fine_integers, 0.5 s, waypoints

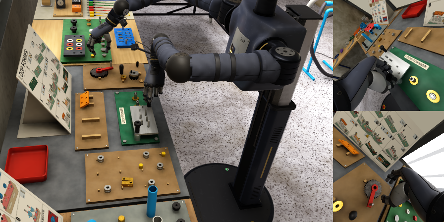R 620 -367 112, 0 0 -100, 99 16 0, 42, tips 15 18 124, 24 75 125, 6 75 125, -10 40 66, -21 39 60. L 449 -19 83, 0 0 -100, -36 -93 0, 21, tips 15 -28 124, 24 -63 125, 6 -64 125, -10 -40 66, -21 -39 59. Base. Camera 685 1108 890, -21 -77 -60, -97 21 8
62024,-36681,11203,20372,23883,42,4174,1506,1838,12403,2372,7491,12499,606,7533,12480,-995,4026,6605,-2145,3902,5998,44938,-1890,8254,-30843,5803,-48,2095,1543,-2784,12435,2351,-6337,12528,597,-6421,12532,-953,-4001,6622,-2146,-3933,5945,0,0,0

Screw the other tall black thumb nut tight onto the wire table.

62020,-36629,11184,20416,23887,134,4140,1502,1835,12399,2374,7529,12555,609,7500,12543,-1019,3987,6546,-2075,3888,5944,44978,-1890,8227,-25396,18439,-54,227,1712,-5030,11707,2203,-5308,12169,590,-5276,12054,-950,-4002,6149,-2042,-3985,5560,-5,-4,-6
